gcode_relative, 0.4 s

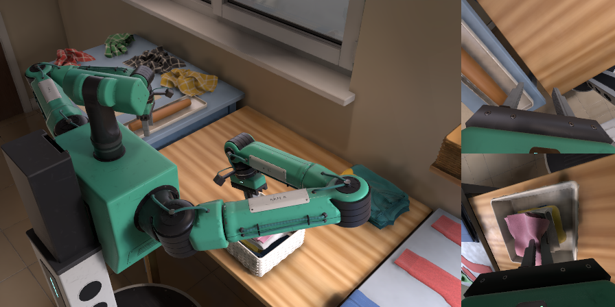R 383 -202 127, -1 -32 -95, 0 95 -32, 11. L 385 355 143, 0 0 -100, -72 -70 1, 60. Base. Camera -336 -861 1114, 54 57 -62, 73 -69 0

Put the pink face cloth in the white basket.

T1 G91 G1 X-0.8 Y15.0 Z-14.9 A-1.1 B0.0 C0.0 S5.8
